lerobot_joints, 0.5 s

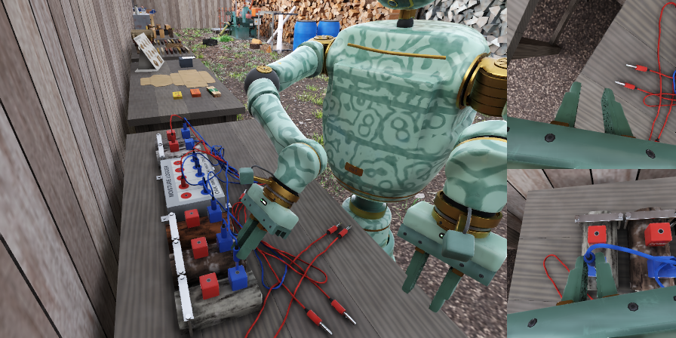R joints 90 -6 -104 65 74 -87 117, 608 53 149, 64 -10 -76, -15 -99 0, 12. L joints 83 62 -74 106 114 -109 77, 486 332 209, 17 1 -99, 0 -100 -1, 28. Torso joints 382. Base. Camera 850 386 578, -54 -66 -51, -77 63 0
{"right_j1.pos": 90.0, "right_j2.pos": -5.9, "right_j3.pos": -104.0, "right_j4.pos": 65.0, "right_j5.pos": 74.4, "right_j6.pos": -86.6, "right_j7.pos": 117.0, "right_grip.pos": 11, "left_j1.pos": 82.6, "left_j2.pos": 62.0, "left_j3.pos": -73.8, "left_j4.pos": 105.9, "left_j5.pos": 113.9, "left_j6.pos": -108.9, "left_j7.pos": 77.4, "left_grip.pos": 26, "t1.pos": 382.3, "forward.pos": 0.0, "left.pos": 0.0, "turn_left.pos": 0.0}

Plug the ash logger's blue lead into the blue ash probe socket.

{"right_j1.pos": 87.5, "right_j2.pos": -6.8, "right_j3.pos": -105.0, "right_j4.pos": 62.8, "right_j5.pos": 71.7, "right_j6.pos": -84.5, "right_j7.pos": 116.8, "right_grip.pos": 0, "left_j1.pos": 82.6, "left_j2.pos": 62.0, "left_j3.pos": -73.8, "left_j4.pos": 105.8, "left_j5.pos": 113.9, "left_j6.pos": -108.9, "left_j7.pos": 77.3, "left_grip.pos": 26, "t1.pos": 382.3, "forward.pos": 0.0, "left.pos": 0.2, "turn_left.pos": 0.0}
